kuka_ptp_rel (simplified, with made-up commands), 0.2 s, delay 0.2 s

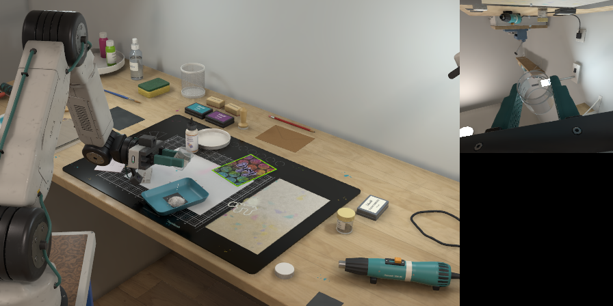R joints -80 51 104 -79 95 143, 544 458 132, 92 -38 0, 37 90 -21, 37. Camera 549 -1009 981, 7 87 -49, 100 -7 1

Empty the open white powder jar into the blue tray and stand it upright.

PTP_REL {A1 -0.01, A2 -0.01, A3 -0.06, A4 0.00, A5 0.02, A6 -0.06}
GRIP(32.0)
